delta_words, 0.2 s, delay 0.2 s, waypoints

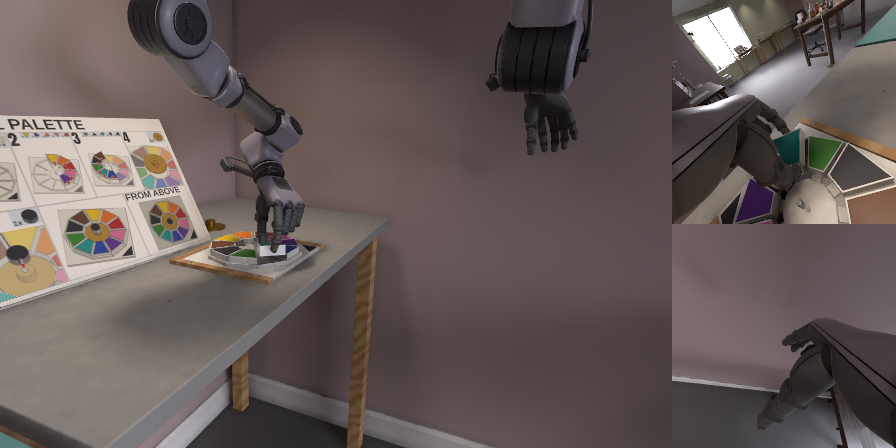R 465 45 930, 14 99 -9, 70 -4 71, 96, tips 15 -12 123, 26 105 124, 5 106 125, -16 106 122, -40 102 103. L -116 241 751, -6 97 -25, -63 16 76, 28, tips 15 -16 124, 23 -73 126, 5 -45 63, -12 -43 56, -28 -40 51. Base. Camera 286, 1 25 97, 100 -5 0

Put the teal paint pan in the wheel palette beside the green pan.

R right 0 L down 2 tipaway 2 ccw 1 tipright 3 close 16t502488498i499511497m500500500r500501500l500500500 B500500500
